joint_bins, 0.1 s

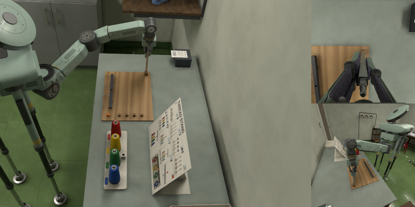R joints -36 107 85 54 90 104 94, 879 132 996, 7 18 -98, 94 -35 0, 11. Torso joints 615. Base. Camera 230 -1210 2187, 33 58 -74, 91 -41 8

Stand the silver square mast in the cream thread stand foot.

130 131 127 124 127 130 130 14 128 128 128 128
